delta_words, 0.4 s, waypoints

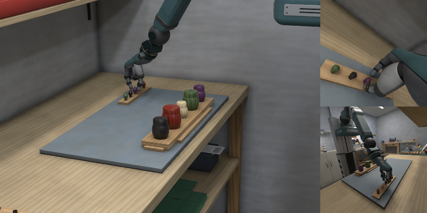R -105 571 1888, 0 100 0, -75 0 66, 11, tips 16 29 124, 16 66 125, 6 43 73. Base. Camera 623, -1 33 95, 100 2 0

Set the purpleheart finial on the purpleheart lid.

R down 6 tipaway 0 close 7t500505501i500495501m500500501 B500500500
